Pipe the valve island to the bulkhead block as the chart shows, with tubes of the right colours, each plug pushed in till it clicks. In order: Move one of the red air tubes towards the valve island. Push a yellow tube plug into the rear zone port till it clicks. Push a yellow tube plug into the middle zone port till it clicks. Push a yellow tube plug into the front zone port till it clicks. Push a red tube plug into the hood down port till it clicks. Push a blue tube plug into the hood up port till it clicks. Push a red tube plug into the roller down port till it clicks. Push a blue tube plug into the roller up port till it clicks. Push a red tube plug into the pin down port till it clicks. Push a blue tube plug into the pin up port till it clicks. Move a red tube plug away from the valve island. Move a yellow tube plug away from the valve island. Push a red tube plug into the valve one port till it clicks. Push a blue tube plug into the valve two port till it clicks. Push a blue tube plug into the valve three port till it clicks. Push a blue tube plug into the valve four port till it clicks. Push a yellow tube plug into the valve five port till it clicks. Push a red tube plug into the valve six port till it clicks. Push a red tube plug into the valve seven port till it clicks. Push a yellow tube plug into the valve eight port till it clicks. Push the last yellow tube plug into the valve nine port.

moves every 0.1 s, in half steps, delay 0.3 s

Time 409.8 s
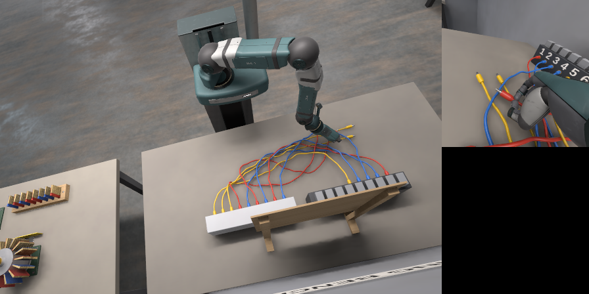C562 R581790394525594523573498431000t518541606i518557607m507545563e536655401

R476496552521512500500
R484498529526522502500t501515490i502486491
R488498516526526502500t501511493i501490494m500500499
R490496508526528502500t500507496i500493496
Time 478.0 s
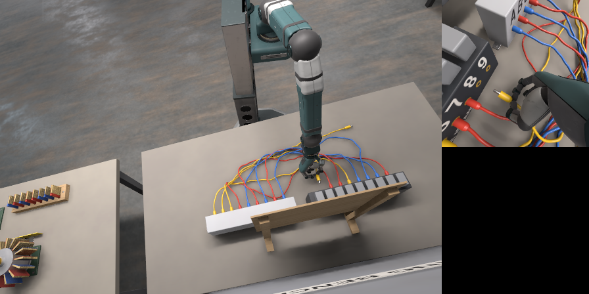C562 R558785342564573476424564489000t519538607i522553608m507546562e538652405

Rt501509495i502492496
hold
hold
hold
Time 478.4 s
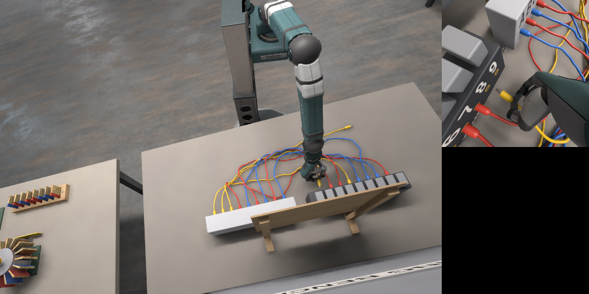C562 R559785338564573476424564489000t518538607i519554608m507546562e538656404

Ri499492495
hold
hold
R499500498500498500500
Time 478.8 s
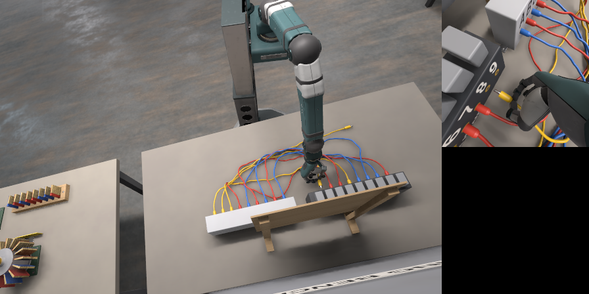C562 R559785338564573476424564489000t519538607i522553608m507546562e538655404

R501500497503496501500
R500500496505496502500
R502498495508494502500
R501498490512490505500
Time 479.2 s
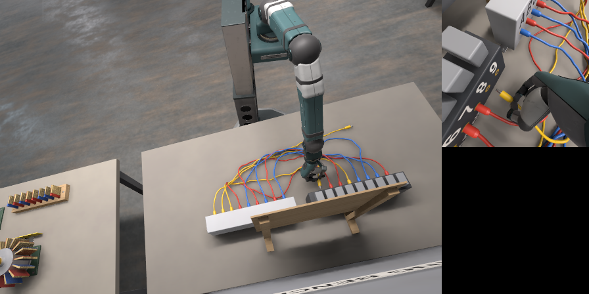C562 R559785338564573477424564488000t518538607i519553608m507546562e538656404

R500498488515490506500
R500500491511492503500
R499498494505494502500
R501498497503496501500
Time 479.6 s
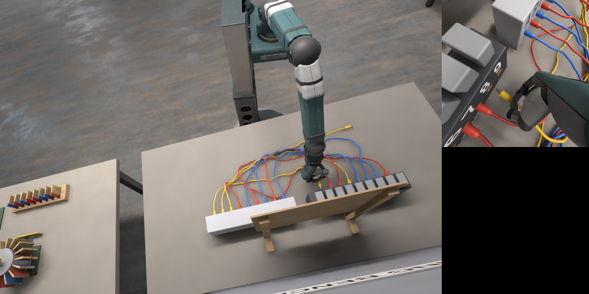C562 R559785336563576484423562489000t518538607i519553608m507546562e538657403

R501500497503498501500
R502500495
R501500493
R501500493
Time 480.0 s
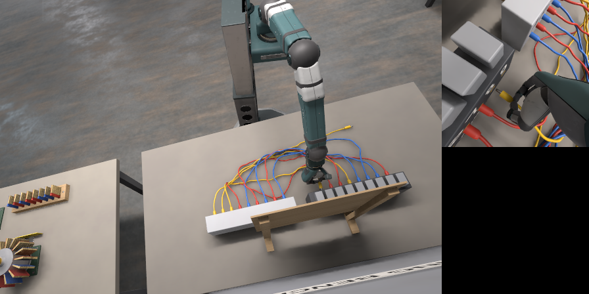C562 R559785335562578492422561489000t518538607i519553608m507546562e537660403

R501500490
R501500490
R501498490
Rt501511493i502490494
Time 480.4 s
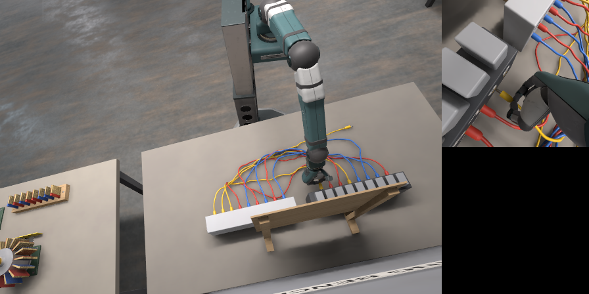C562 R560785334562578492422561489000t518538607i519553608m507546562e537661402

Rt501513492i502488493
Rt502515491i503487492
Rt502517489i503485490
Rt502518488i503484489
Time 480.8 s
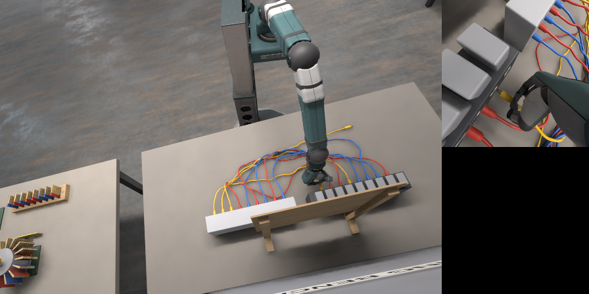C562 R560785334562578493422561489000t518538607i519554608m507546562e537662402

R502498492t502517489i503485490
R501498497
R498498505t502516490
R496500514i503486491
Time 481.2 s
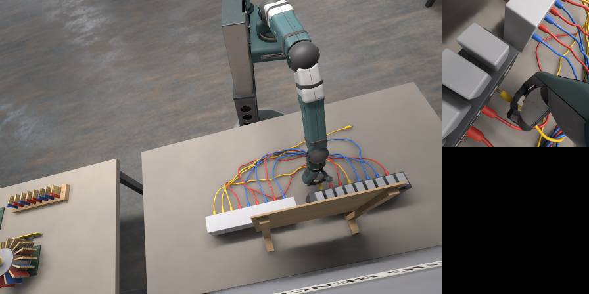C562 R560785334562578492422561489000t518538607i519553608m507546562e537662402

R497500515t501513492i502488493
Rt501509495i502492496
Rt500507496i501493496
hold
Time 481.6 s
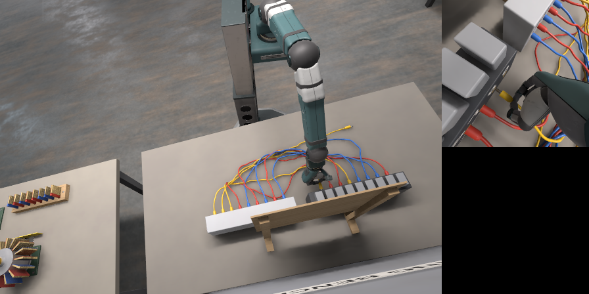C562 R559785335562578492422561489000t518539607i519553608m507546562e537660403

hold
hold
R500500500497498499500
R499500498495496498500
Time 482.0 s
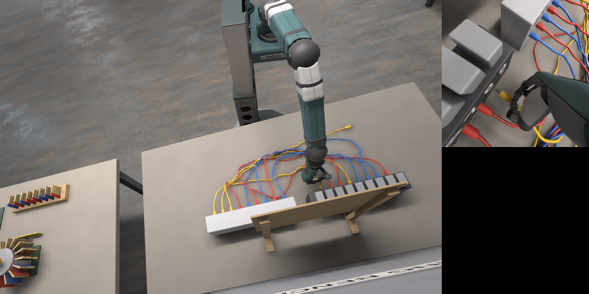C562 R559785336562578492422561489000t518538607i519553608m507546562e537659403

R501500497490496499500
R501500497490496499500
R501500497490496499500
R501500497490496499500
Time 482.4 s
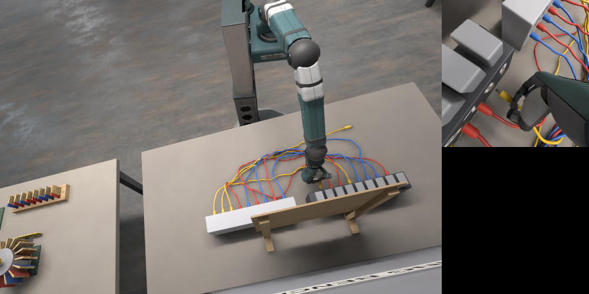C562 R559785336563578492422561486000t518538607i519553608m507546562e537659403

R501500497491496500500
R499500498495496498500
R500500496497498499500
R502500492
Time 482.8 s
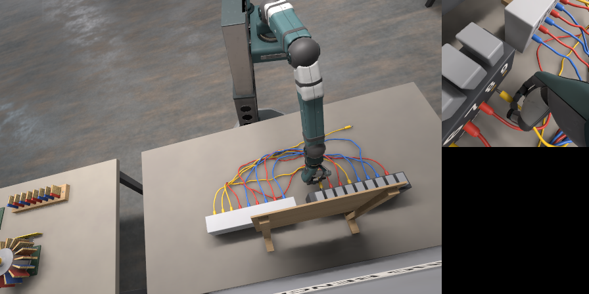C562 R559785335564576488423561479000t518538607i519553608m507546562e537658403

R501500490
R502500492
R501500493
R502498492
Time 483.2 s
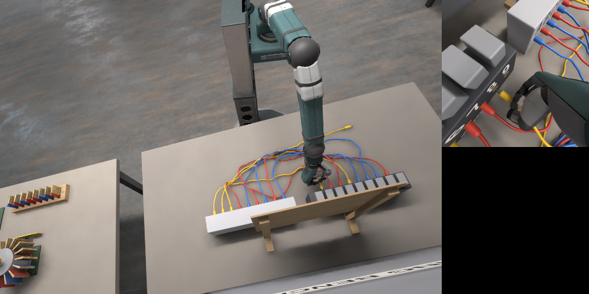C562 R560785334564576487424560477000t518538607i519553608m507546562e537658403

R501498493t501509494i502492495
Rt501511493i502490494
Rt501512492i502489493
Rt501514492i501488493
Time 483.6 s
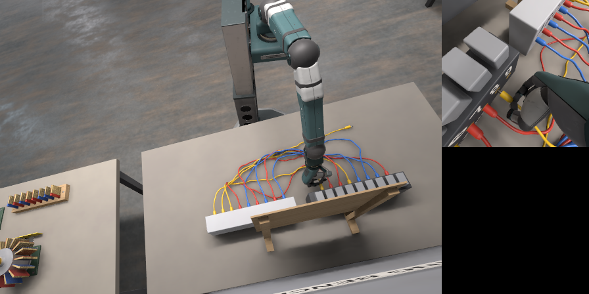C562 R560785333564576487424560477000t518538607i519553608m507546562e537659403

Rt501515491i501487492
R503500496t502519487i503483488m500500501
R502500492t502520486i503482487
R503500489
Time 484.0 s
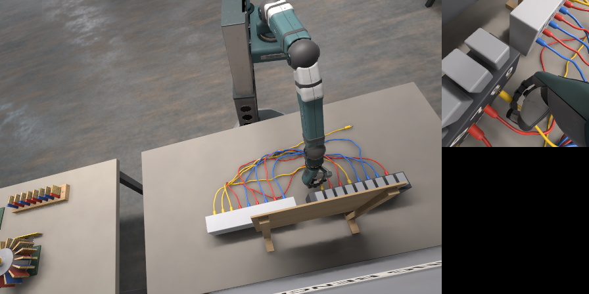C562 R560785332564576487424560477000t518538607i520553608m507546562e537659403

R501498486
R503496480
R504496477t503520486
R506494474
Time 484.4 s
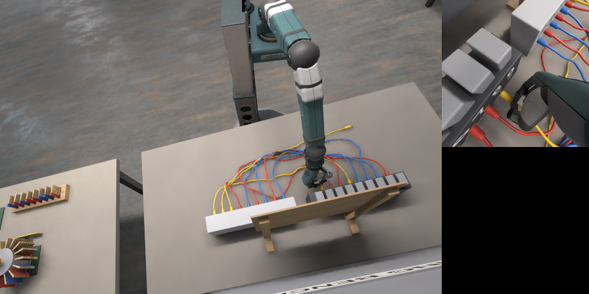C562 R560785332564576487424560477000t518538607i519553608m507545563e537660403

R504496475
R505496472
R505496472497500499500
R504496475
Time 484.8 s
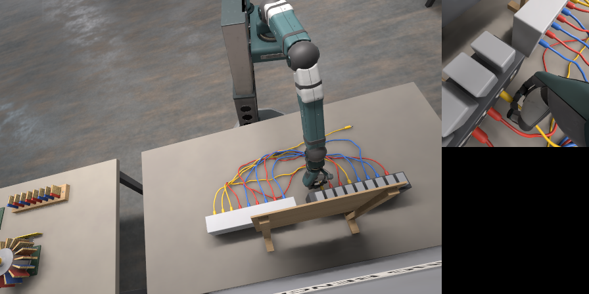C562 R560785330564576488424560477000t518539607i519553608m507545563e537661402

R505496484
R502498492
R501498502
R499500507
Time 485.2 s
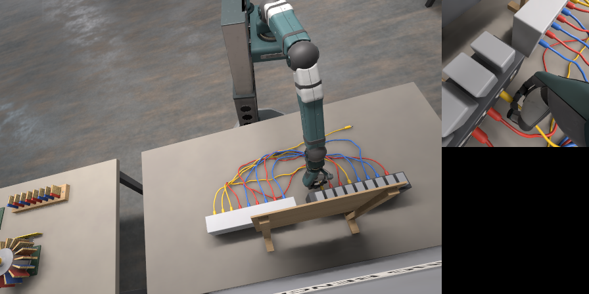C562 R560785330564576487424560477000t518538607i519553608m507545563e537662402

R499500507
R499500507t502519488i503484489m500500499
Rt503520486i504482487
hold
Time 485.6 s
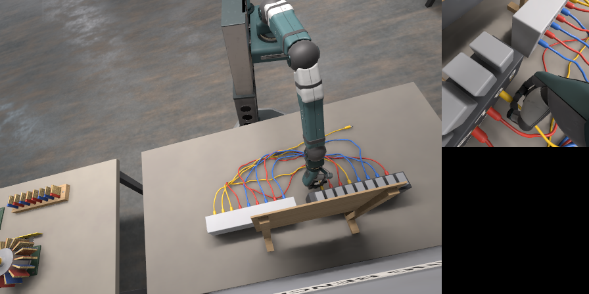C562 R560785331564576486424560476000t518538607i519553608m507546563e537660403

Ri504483488m500500501
Rt501512491i502490492m500499504
Rt500501497i500502498m500497506
Rt500494500i499508500m500499507
Rt499493500i498509500m500500506
Rt499493501i499508501m500500506
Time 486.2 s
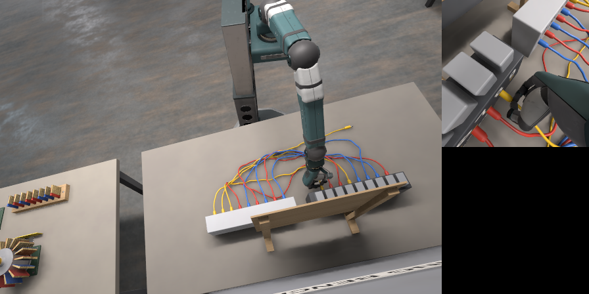C562 R560785331564576487424560476000t518538607i519553608m507545565e537660403

Rt499497500i499503500
Ri500499500m500500502
R498496501t500501500m500500501
R490486503500502500500i500499500
